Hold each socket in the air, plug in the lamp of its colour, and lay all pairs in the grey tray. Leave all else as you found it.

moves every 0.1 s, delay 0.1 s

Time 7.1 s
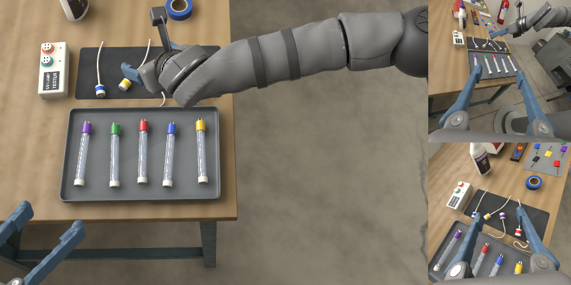C566 R466698385463571560585500553082e572636350 L437675299541542581591481464084e446694189

R497520504 L492532561488489509460e478495543
R499509502 L492534561489489509482e481496548
L492535559489489510500e486497552
L492536558488489510500e489497553
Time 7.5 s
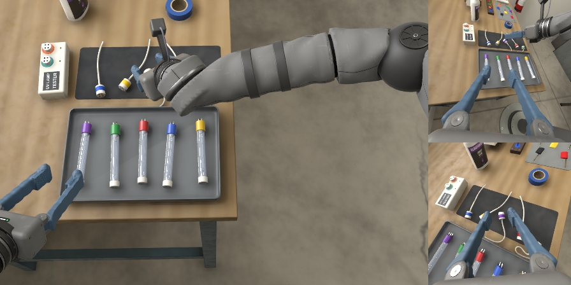C566 R465708388464571560585500552034e569641348 L434688323525559577597487478043e438692203

L494536554489490509500e489493550
L495536549490491508500e486487543
L496534537492492507500e486484531
R500500500 L496530526493494506500e488486521
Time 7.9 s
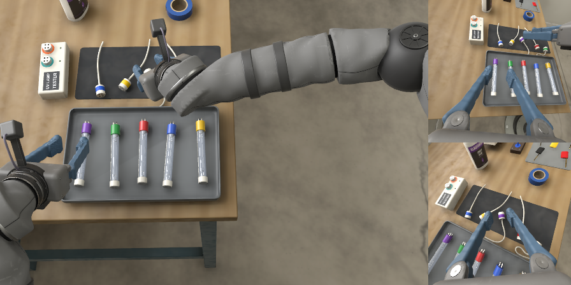C566 R465708388463571560585500552034e570641348 L433700342510570570599495490034e433689220

L497519514496496504500e493492512
L499509506
hold
hold
